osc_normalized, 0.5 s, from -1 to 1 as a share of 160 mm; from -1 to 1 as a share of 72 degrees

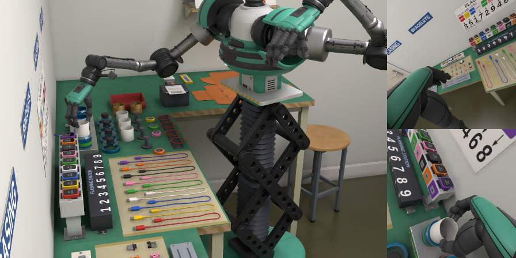R 615 -186 929, 0 -1 -100, 91 42 -1, 44, tips 15 16 125, 24 74 125, 6 75 126, -10 42 56, -22 41 51. L 236 476 1279, 0 0 -100, -100 0 0, 96, tips 15 12 123, 21 -106 124, 4 -106 125, -13 -107 122, -28 -104 102. Base. Camera 1070 1506 1634, -44 -81 -39, -88 47 0

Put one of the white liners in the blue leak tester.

[-0.003, -0.002, -0.223, 0.000, 0.000, 0.000, 0.40, 0.000, 0.000, 0.000, 0.000, 0.000, 0.000, 0.000, 0.000, 0.000, 0.000, 0.000, 0.000, 0.000, 0.000, 0.000, 0.000, 0.000, 0.000, 0.000, 0.000, 0.000, -1.00, 0.000, 0.000, 0.000, 0.000, 0.000, 0.000, 0.000, 0.000, 0.000, 0.000, 0.000, 0.000, 0.000, 0.000, 0.000, 0.000, 0.000, 0.000]
